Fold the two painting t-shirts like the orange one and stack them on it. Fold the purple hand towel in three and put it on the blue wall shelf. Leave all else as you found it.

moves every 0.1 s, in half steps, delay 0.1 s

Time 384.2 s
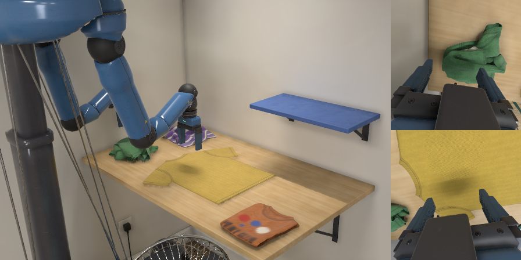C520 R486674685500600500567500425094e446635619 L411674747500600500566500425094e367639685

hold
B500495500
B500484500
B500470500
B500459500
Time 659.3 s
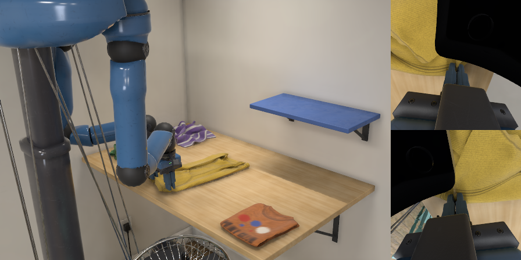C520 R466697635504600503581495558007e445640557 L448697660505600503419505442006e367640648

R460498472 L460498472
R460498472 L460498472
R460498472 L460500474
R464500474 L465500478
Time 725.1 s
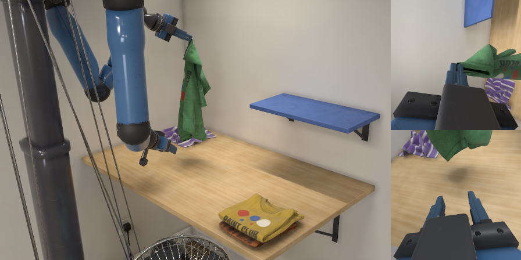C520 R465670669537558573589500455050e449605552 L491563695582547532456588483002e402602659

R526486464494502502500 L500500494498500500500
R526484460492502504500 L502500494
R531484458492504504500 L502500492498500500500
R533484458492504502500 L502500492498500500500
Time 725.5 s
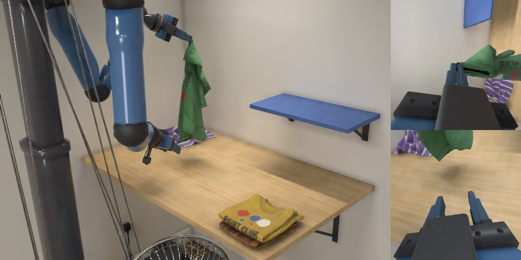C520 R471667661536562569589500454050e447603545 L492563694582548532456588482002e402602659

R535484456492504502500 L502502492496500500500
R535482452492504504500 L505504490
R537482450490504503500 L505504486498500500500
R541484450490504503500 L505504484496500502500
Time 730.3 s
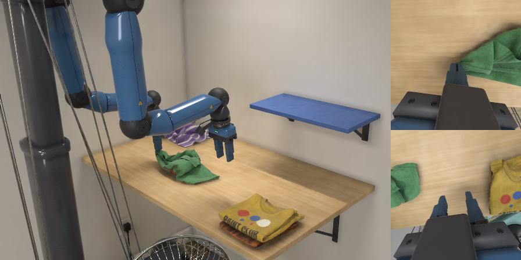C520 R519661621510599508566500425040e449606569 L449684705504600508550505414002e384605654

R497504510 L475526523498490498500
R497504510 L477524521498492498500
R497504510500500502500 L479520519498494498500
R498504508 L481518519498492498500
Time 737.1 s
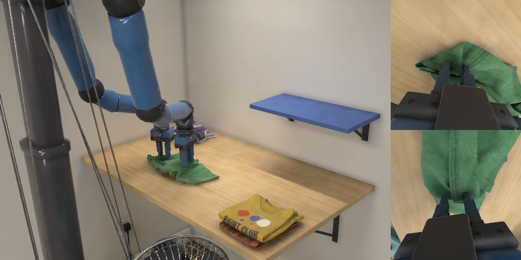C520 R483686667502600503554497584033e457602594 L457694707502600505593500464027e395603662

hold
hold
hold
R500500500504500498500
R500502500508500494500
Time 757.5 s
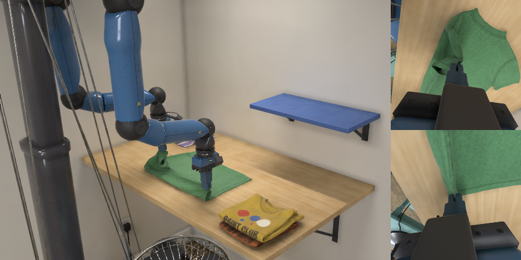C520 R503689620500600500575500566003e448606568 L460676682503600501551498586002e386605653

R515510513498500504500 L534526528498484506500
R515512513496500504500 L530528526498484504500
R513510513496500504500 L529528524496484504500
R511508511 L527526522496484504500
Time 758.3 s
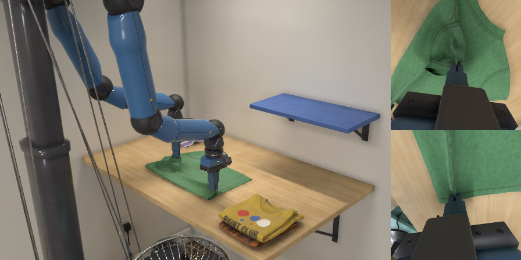C520 R508694625496600496575506566003e457605576 L472687691498600496531505595003e405600662

R506506504 L515522511498492500500
R506506504500500502500 L511520509498492500500
R504506504 L509518509500492500500
R504504504498500502500 L508514506500494500500
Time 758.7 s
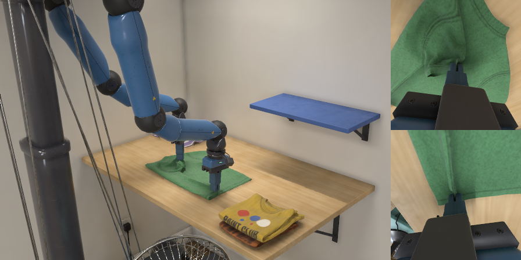C520 R509695626494600495575508566003e460604579 L475693694498600494524507597003e414596667

R502502502 L506510504
L502504502500498500500
R500500500
hold
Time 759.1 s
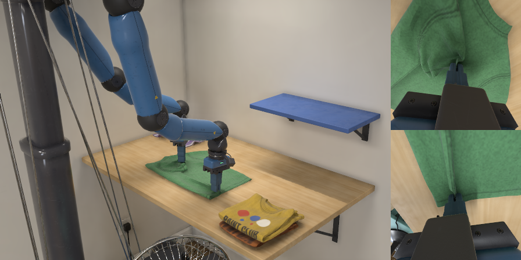C520 R510696627494600494574509566003e461604580 L476695695498600494522507597003e416595668

L500500500
hold
hold
R500500500502500498510 L500500502502500498510
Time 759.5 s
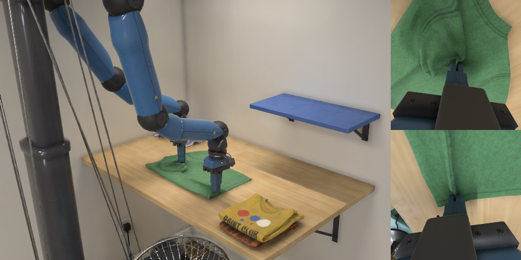C520 R510696627494600494574509566003e461604580 L476695695498600494522507597003e416595668

R502500502504500496509 L500500504504500498500
R504500502504500494500 L500502504506500498500
R506500504506500492506 L502502504506500498517
R506500504506500492500 L502502506508500498500
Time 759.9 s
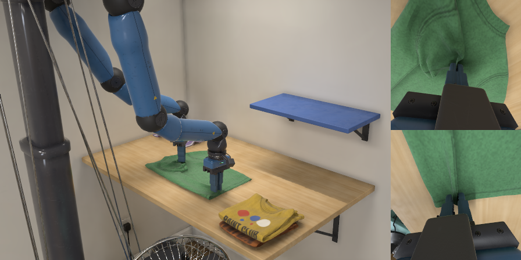C520 R511696627497600497575504566013e459605578 L477695696499600497522503598006e415595668

R504500504506500494512 L502502506508500498511
R504500504506500494500 L502502504506500498500
R504500504504500494500 L502502506506500498500
R509500509 L501502512
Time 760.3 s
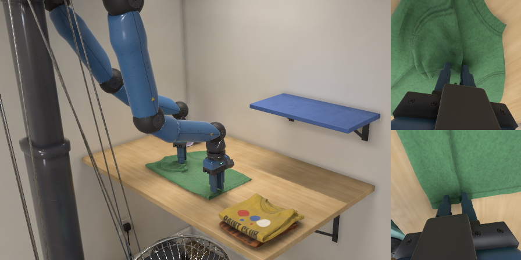C520 R512696628502600502575498566024e457605577 L477696697500600502522498598024e415596667

R513502511 L501502516
R519502515 L505500520
R521500517500500500503 L507500524500500500503
R521490519 L506490526
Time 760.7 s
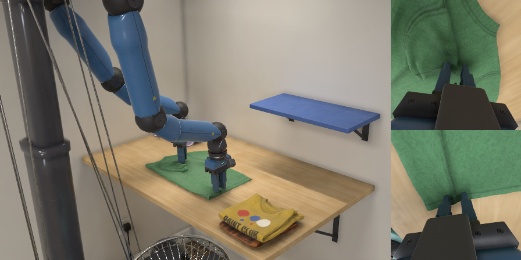C520 R515697631503600502575497566024e461604580 L478696701501600503522496598024e418594670

R517480517 L505482522500498500504
R515474513 L503474516500496498500
R511470511500500500503 L501470512502494496500
R509468509 L500472508502494494500
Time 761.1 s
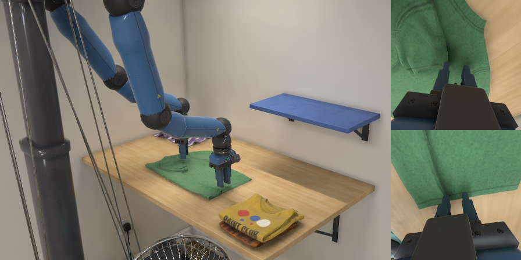C520 R519692634503600502575497566029e463604582 L479692706502600504520496598028e415595670

R506470506 L502472504500494494500
R504474504 L502476502500494496500
R502480502 L500480502500496498503
R500490500 L498488500500498500500
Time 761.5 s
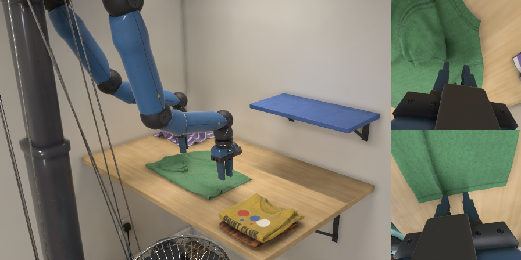C520 R520686636503600502575497566029e463604582 L479686707505600505515495599028e411597668

R500496500 L500496500
hold
hold
hold
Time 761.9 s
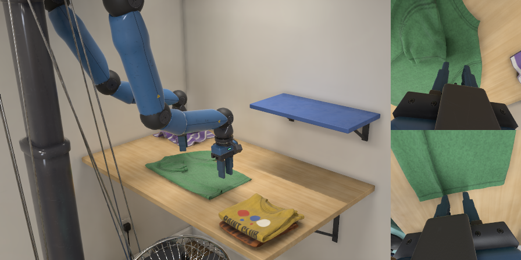C520 R520685636503600502575497566029e463604582 L479685707505600505514495599031e411597668

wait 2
L500498500
Re498510498 Le496510498
R500498500e496516496 Le494518498
Re494520496 Le492524496
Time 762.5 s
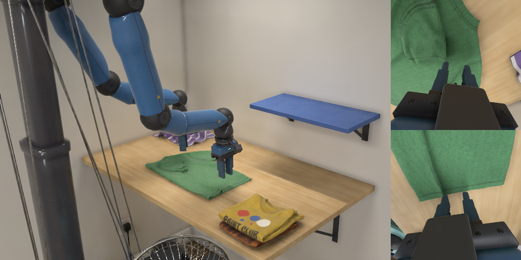C520 R520685636503600502575497566029e463604582 L479685707505600505514495599031e410598668

Re496524496 Le492526496
Re494528496 Le492530496
Re494530496 Le492534496
Re496534496 L500498500e492536496
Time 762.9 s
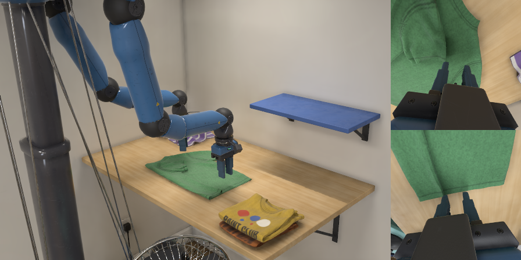C520 R520685636503600502575497566029e461611581 L479685707505600505514495599031e408606666

Re496536496 Le492540496
Re496540496 Le492542496
Re496542496 Le494544498
Re498542498 Le496544498
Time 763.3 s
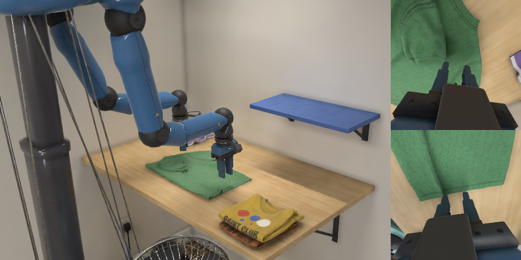C520 R520685636503600502575497566029e460620580 L479685707505600505514495599031e406615665

Re498542498 Le496542498
Re500540500 Le498542500
Re500540500 Le500540500
Re502540502 Le500540500
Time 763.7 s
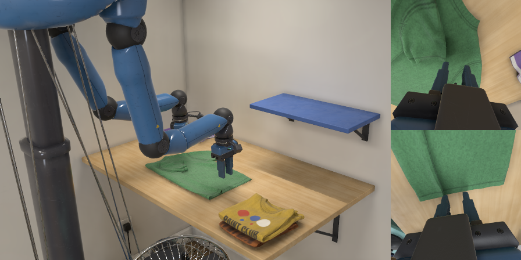C520 R520685636503600502575497566029e460629580 L479685707505600505514495599031e406624665

Re502540502 Le502540500
Re504540502 Le502540502
Re504540504 Le504540502
Re506540504 Le504540502
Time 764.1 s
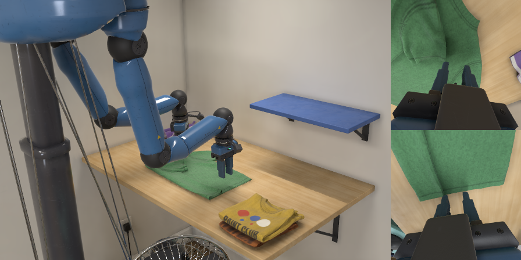C520 R520685636503600502575497566029e461638580 L479685707505600505514495599031e406633665

Re506540504 Le506538502
Re506538504 Le506538502
Re506534504 L500502500e506532502
R500500500e506526504 L500502500e506526502
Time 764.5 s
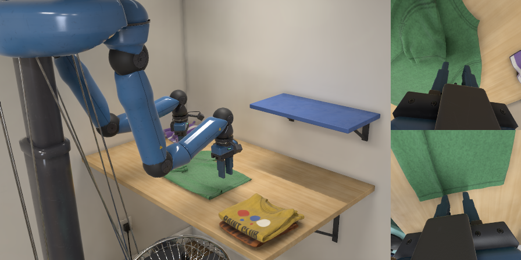C520 R520685636503600502575497566029e462646581 L479685707505600505514495599031e407642666

Re504522504 Le504520502
Re504518502 Le504516502
hold
R500502500e502510502 Le502510500
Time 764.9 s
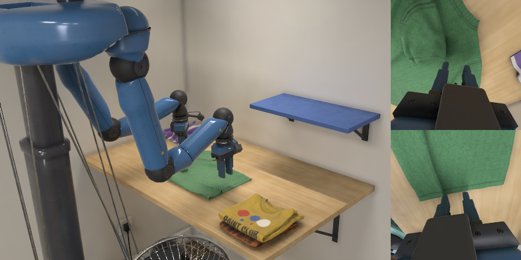C520 R520685636503600502575497566029e463650582 L479685707505600505514495599031e408645666

L500502500
hold
hold
hold
R511500509 L513500509500498498500
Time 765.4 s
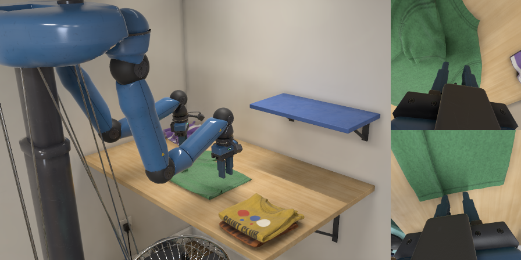C520 R520685636503600502575497566029e463651582 L479685707505600505514495599031e408646666

R523500519500500502503 L531500518498496496500
R532502530 L544502527498494494500
R538506534498500502504 L550504531498492492503
R542508539498500502500 L554504533496490492500
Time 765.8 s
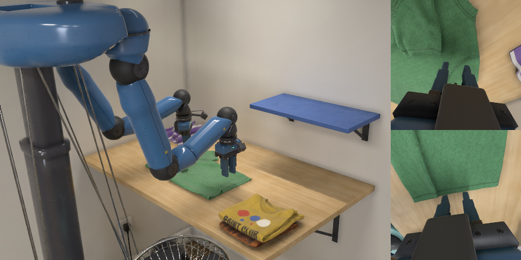C520 R524685639502600502575498566029e467649586 L485685710508600504512495599031e412644669

R544508539498500502500 L556506535496490492500
R542512539498500502500 L556512535494490492500
R540516536498500504500 L554518533492492492500
R536522534498500504500 L550524531490492493500
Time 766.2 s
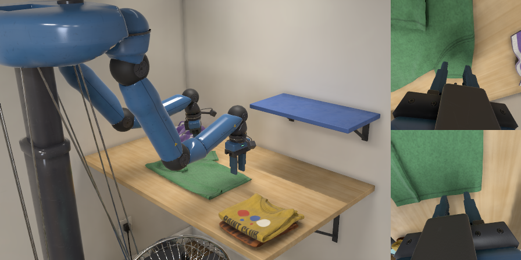C520 R534688648500600499575501566033e477644595 L497687718513599501504498600034e421637676

R532526530496500504500 L544528529490492495500
R527526524496500504500 L537526522492494496500
R519522517 L527522516494496496500
R509512509500500500500 L515512509
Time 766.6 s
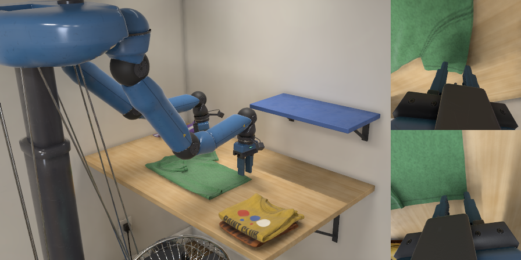C520 R542694655496600496575506566033e486637603 L508694725517598495498506600034e432625685

R502502502500500500500
hold
hold
hold
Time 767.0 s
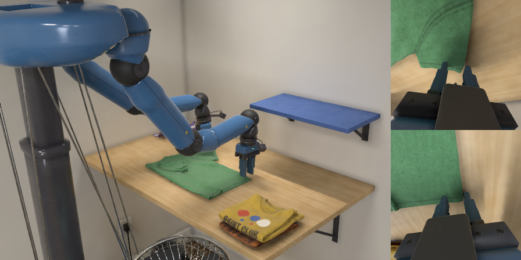C520 R542695656495600496575506566033e486637604 L509695725518598494498506600034e432624685

L500502500
R500504500 L500504500
R500508500 L500508500
R500514500 L500512500
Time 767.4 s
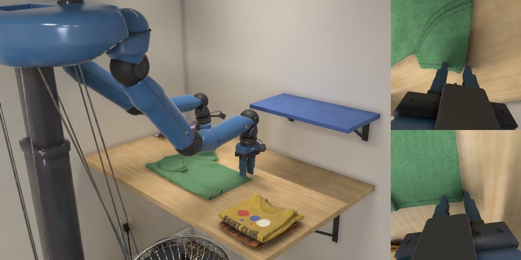C520 R542696656495600496575506566033e486637604 L509696725518598494498506600034e433624686

R500518500 L498516502
R500518500 L498516502
R500514500 L500514500
R500510500 L500510500
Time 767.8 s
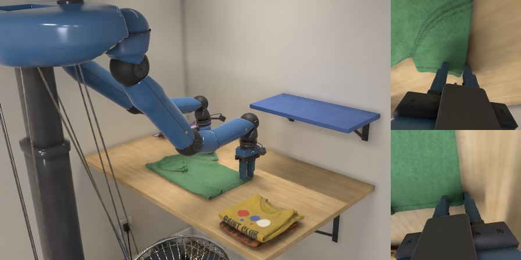C520 R542700656495600496575506566033e487636604 L509699726518598494498506600034e433623686

L500504500
hold
hold
R500502500500500500493 L500504500500500500493
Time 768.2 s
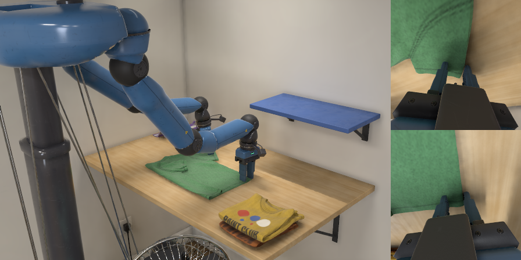C520 R542700656496600496575506566033e487636604 L509699726518598495498506600034e434623686

R500504500
hold
R500504500500500500504
hold
